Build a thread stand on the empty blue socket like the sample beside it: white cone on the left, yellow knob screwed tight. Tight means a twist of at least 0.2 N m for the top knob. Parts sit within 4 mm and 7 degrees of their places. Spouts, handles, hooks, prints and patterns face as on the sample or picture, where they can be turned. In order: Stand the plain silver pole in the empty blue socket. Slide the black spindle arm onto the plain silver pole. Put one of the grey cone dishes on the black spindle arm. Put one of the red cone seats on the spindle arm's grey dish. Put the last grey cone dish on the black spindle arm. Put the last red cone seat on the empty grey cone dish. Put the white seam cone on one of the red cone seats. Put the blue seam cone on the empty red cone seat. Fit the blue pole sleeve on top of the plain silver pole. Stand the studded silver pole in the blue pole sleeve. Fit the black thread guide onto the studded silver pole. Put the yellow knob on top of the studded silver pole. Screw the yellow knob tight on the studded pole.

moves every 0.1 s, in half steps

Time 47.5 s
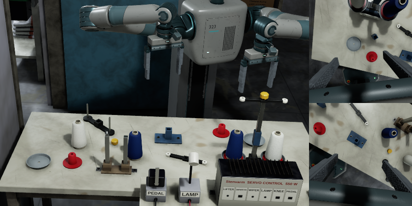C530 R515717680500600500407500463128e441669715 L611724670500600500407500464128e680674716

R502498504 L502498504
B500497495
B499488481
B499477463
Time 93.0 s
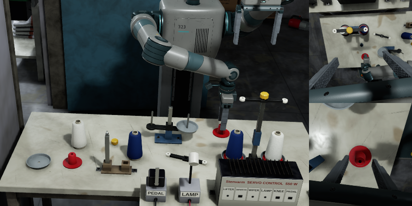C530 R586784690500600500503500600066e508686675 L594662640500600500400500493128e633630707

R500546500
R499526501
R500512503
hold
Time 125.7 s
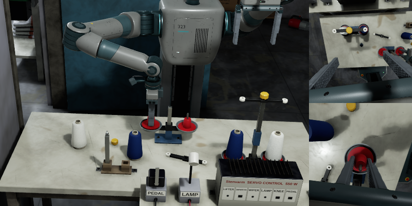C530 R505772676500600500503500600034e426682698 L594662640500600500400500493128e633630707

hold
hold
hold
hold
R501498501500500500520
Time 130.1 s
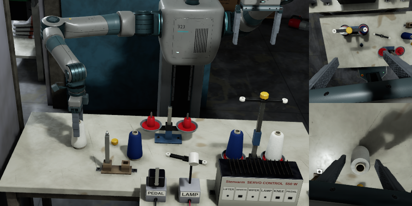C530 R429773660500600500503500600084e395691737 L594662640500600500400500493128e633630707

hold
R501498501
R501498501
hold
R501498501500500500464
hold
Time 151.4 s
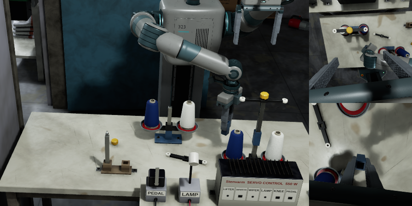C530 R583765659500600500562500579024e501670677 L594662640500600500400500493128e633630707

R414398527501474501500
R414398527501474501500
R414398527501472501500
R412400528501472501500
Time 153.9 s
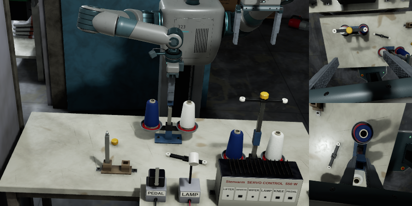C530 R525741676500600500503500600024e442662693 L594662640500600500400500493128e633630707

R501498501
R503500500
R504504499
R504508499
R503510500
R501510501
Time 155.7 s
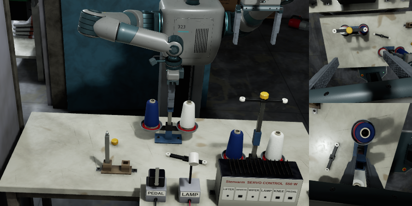C530 R525748675500600500502500600024e443665691 L594662640500600500400500493128e633630707

R501512501
R500512503
R500510503
R500506503
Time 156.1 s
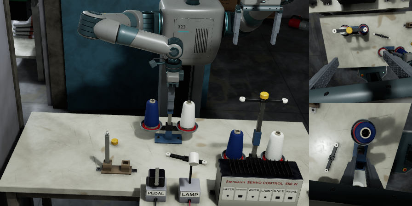C530 R525751675500600500502500600024e443667690 L594662640500600500400500493128e633630707

R501498501
hold
R501498501
hold
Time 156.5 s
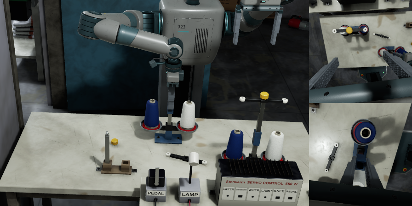C530 R525751675500600500502500600024e443667690 L594662640500600500400500493128e632630707

hold
hold
R501498501500500500522
hold
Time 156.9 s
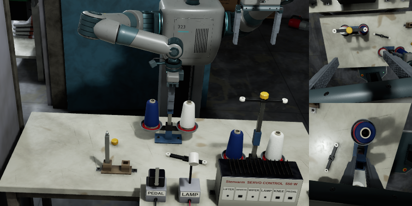C530 R525751675500600500502500600024e443667690 L594662640500600500400500493128e632630707

hold
hold
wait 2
R500478503
R500456503
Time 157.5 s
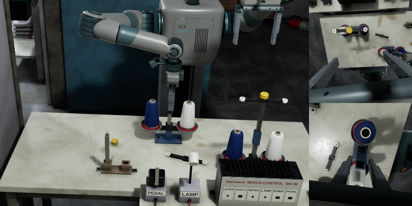C530 R525750675500600500502500600046e443667690 L594662640500600500400500493128e633630707

R499430501
R494420497
R477422480
R455438462499502501500
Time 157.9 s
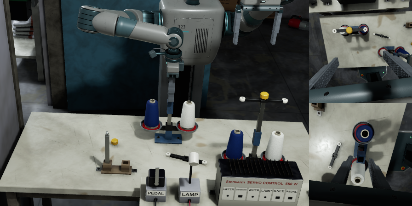C530 R524739674500600500502500600046e442661693 L594662641500600500400500493128e633630707

R429456440e458498528
R410474425e450510529
R399486416500502500500e449520527
R397492413500502500500e456522523
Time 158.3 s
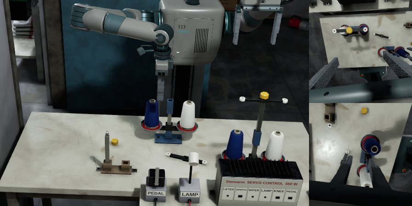C530 R511733663500600500503500600046e433662698 L594662640500600500400500493128e633630707

R395496411
R395496411499502501500
R397498410
R398496411499502501500
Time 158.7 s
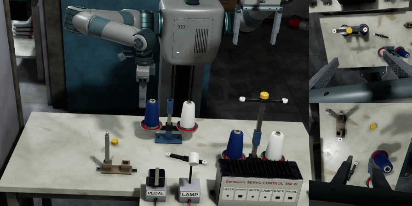C530 R495732649501600500504500600046e427666702 L594662640500600500400500493128e633630707

R397496410
R395496411497504503500
R397502413e508512488
R401506414
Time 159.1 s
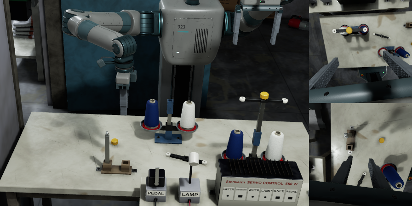C530 R475732632501600500506500600046e426669702 L594662640500600500400500493128e633630707

R413518425
R431530438
R457540461
R478540479
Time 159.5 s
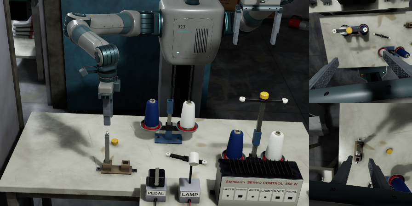C530 R463736622500600500506500600046e427673699 L594662640500600500400500493128e633630707

R495528494499502501500
hold
R503502503
hold
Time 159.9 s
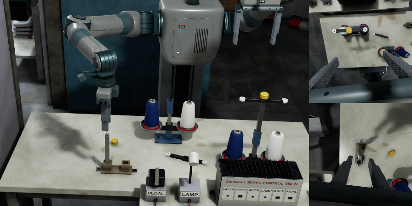C530 R461741620500600500507500600046e427674699 L594662640500600500400500493128e633630707

hold
hold
R501514501500498500500
R504532502500494500500
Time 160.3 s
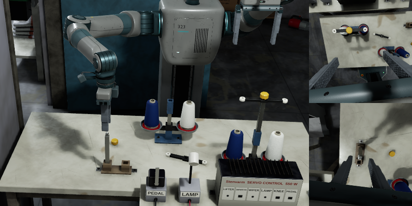C530 R461742620500600500507500600046e427675699 L594662640500600500400500493128e633630707

R504560502500492500500
R504576502500490500500
R503586500500492500500
R503584500500494500500
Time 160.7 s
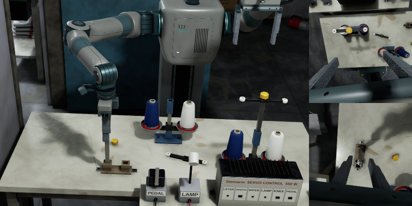C530 R462755620500600500502500600046e427680698 L594662640500600500400500493128e633630707

R504568502e508532488
R503550503e508520490
R503526503
hold
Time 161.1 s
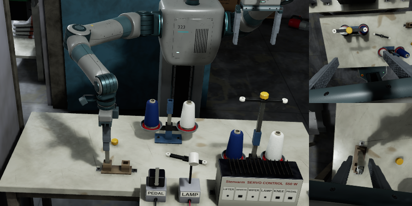C530 R462763620500600500501500600046e427684697 L594662640500600500400500493128e633630708

hold
hold
R501498501500500500460
R501498501500500500460
R501498501500500500465
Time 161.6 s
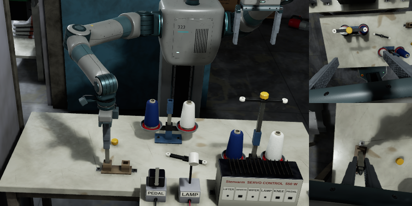C530 R462764620500600500501500600015e427684697 L594662640500600500400500493128e632630707

hold
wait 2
R503476503
R503454503
R503424503
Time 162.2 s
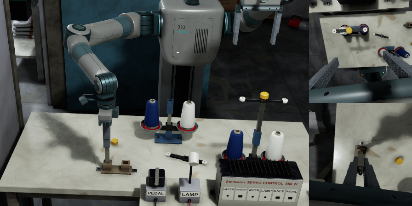C530 R462761619500600500501500600015e427683697 L594662640500600500400500493128e632631707

R507408507
R520402519
R538404533
R560412554
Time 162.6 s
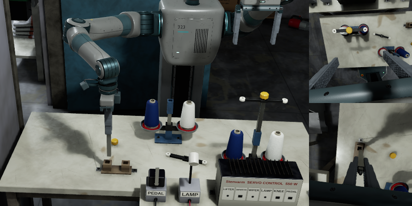C530 R463748621500600500501500600015e426677699 L594662640500600500400500493128e632630708

R576420569
R588428579e502456511
R592434584e505454512
R593438585500502500500
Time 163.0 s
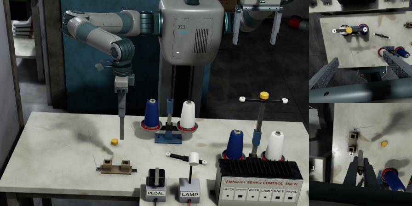C530 R477734633500600499501501600015e426669702 L594661640500600500400500493128e632630707

R593440585
R593440585
R596438586
R596438586
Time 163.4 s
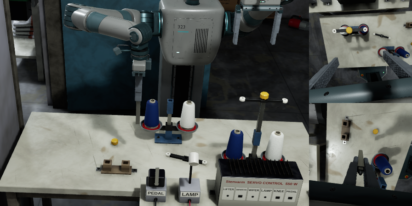C530 R493724647499600499502501600015e428662703 L594662640500600500400500493128e632630707

R596438586
R596438586e544448492
R595440587503502500500e548444494
R595444587e553444493
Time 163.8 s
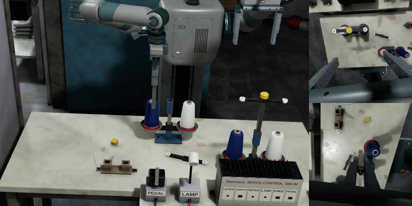C530 R508714661499600499502501600015e434653702 L594662640500600500400500493128e632630707

R592452584e554450491
R581472572
R564494558
R539518537
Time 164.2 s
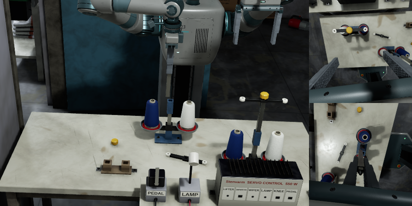C530 R522709674499600500503500600015e443646701 L594662641500600500400500493128e632630707

R519530518
R507526507
hold
R500504503
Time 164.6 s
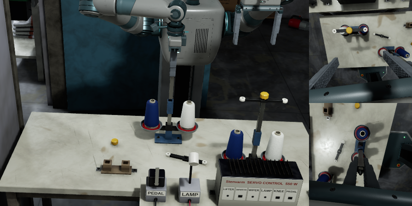C530 R525713676499600500503500600015e444647699 L594662640500600500400500493128e632630707

hold
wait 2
R501498501
R501500499
R501504499
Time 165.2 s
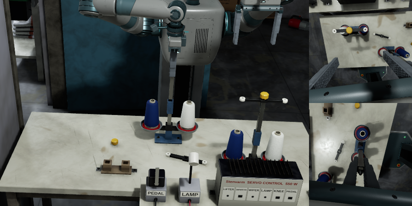C530 R525713676499600500503500600015e444648699 L594662640500600500400500493128e632630707

R503508500
R501510501
R501512501
R500512503
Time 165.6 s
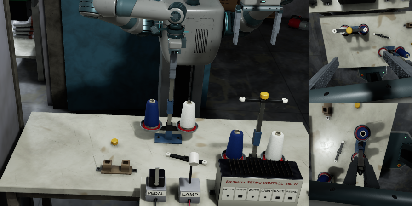C530 R525715675499600500503500600015e444649699 L594662640500600500400500493128e632630707

R500512503
R500510503
R501510501
R501510501
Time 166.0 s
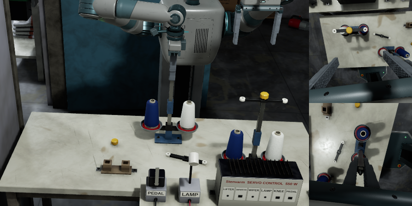C530 R525717675499600500502500600015e443650698 L594662640500600500400500493128e632630707

R501512501
R500512503
R500512503
R500510503
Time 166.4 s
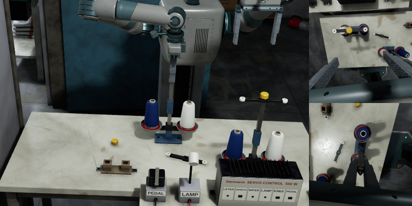C530 R525720675499600500502500600015e443651698 L594662640500600500400500493128e632630707

R503510503
R503510503
R503512503
R500510503e501500499
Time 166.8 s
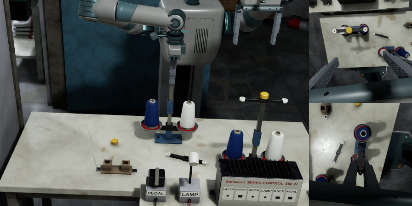C530 R525722675499600500502500600015e443652697 L594662640500600500400500493128e632630707

hold
R500498503e502506496
Re500510494
hold
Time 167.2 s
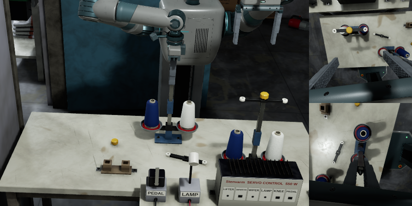C530 R525722675500600500502500600015e443652697 L594661641500600500400500493128e632630707

hold
hold
hold
R501498501500500500531
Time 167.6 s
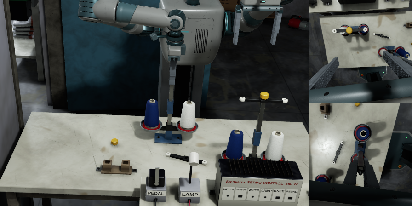C530 R525722675500600500502500600015e443652697 L594662640500600500400500493128e632630707

hold
hold
hold
hold
hold
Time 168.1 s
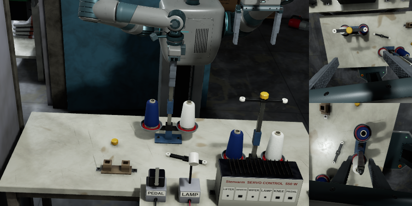C530 R525722675500600500503500600046e443652697 L594662640500600500400500493128e632630707

R500480503499500499510
R500456503
R500422503
R501398501
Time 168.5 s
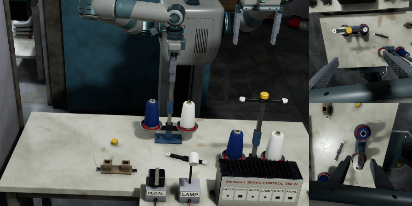C530 R525714675500600500503500600056e443650698 L594662640500600500400500493128e632630707

R507394493499504501500e522454515
R512406481500506503500e532458509
R524442454501512501500e544472492
R533478435500516500500
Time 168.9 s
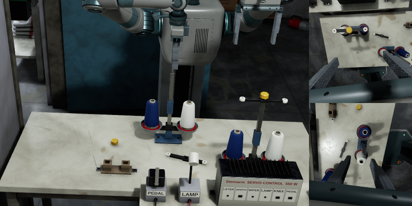C530 R527700671500600500507500600056e447643700 L594661641500600500400500493128e632631707

R533524432500516500500
R530556441499514501500
R525586447499512501500
R524604452499512499500
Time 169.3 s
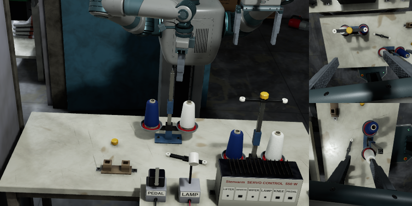C530 R532710660499600500515500599056e454646695 L594662640500600500400500493128e632630707

R525616450499514499500e526558457
R525620450499512499500e528560459
R525620450497512500500e533560459
R524622452497512500500e532566461
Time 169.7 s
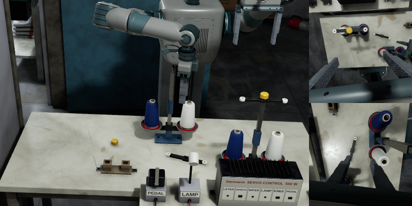C530 R536730651500600500522500597056e458656688 L594662640500600500400500493128e633630707

R522622456499512499500e535570461
R520624460499510499500e530572465
R517624463499510499500e531574466
R517626465497508500500e531576469
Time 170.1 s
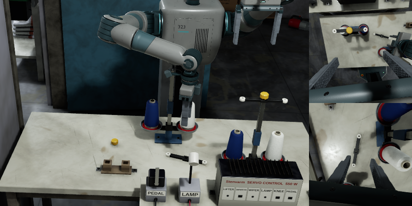C530 R539752644500600500529500596056e464667682 L594662640500600500400500493128e633630707

R516628467497508500500e531578472
R514628471499506499500e532582473
R511624479e527578479
R506616489499504499500
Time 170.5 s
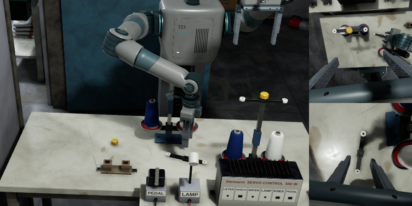C530 R541771639500600500532500595056e469680677 L594662640500600500400500493128e633630708

R503594497
R500570500
R500538503
hold
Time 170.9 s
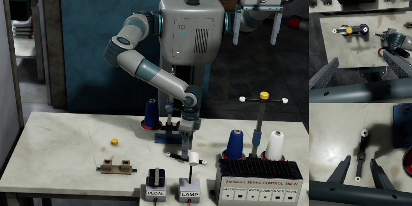C530 R542785639500600500533500595056e470688676 L594662640500600500400500493128e633630708

R500502503
hold
hold
R501514501501498501500
R501530501
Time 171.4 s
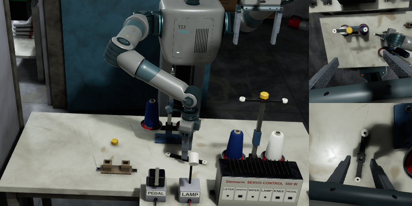C530 R542786639500600500532500595056e470688676 L594662640500600500400500493128e633630708

R501540504
R500538503
R500526503
hold
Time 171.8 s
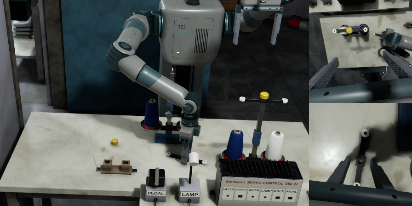C530 R542792639500600500532500595056e472693675 L594662640500600500400500493128e633630707

hold
hold
R501498501500500500460
R501498501500500500460
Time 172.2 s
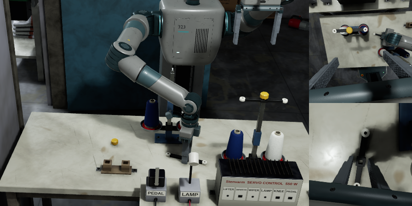C530 R542793639500600500532500595027e472693675 L594662640500600500400500493128e633630708

R500498503500500500460
R500498503500500500490
R500498503500500500490
R500498503500500500490
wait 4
R501478501
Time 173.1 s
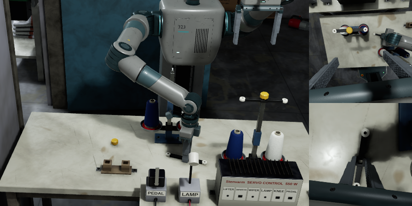C530 R542793639500600500532500595025e472693675 L594662640500600500400500493128e633630708

R501454501
R500418500
R499394501
R497376508e488430511
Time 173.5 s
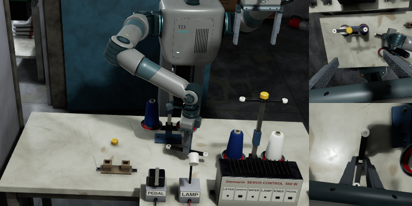C530 R542782639500600500532500595025e470687676 L594662640500600500400500493128e633630708

R495368515500498500500e487422515
R489366524500496500500
R487366531500492500500
R483368537501492501500
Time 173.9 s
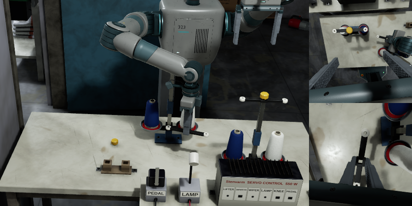C530 R540757643500600499529500596025e466673679 L594662640500600500400500493128e632631708

R481370542501490501500
R481370544501490501500
R479372546500490500500e473432533
R478374550500490500500e473432535
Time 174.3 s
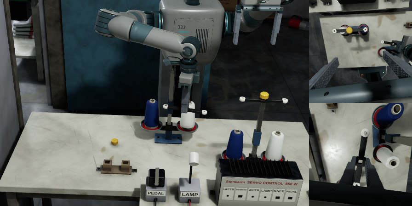C530 R537736650500600499524501597025e461662685 L594662640500600500400500493128e632631707

R475376555500488500500
R473378560501486501500
R471380564501486501500
R471380564501486501500
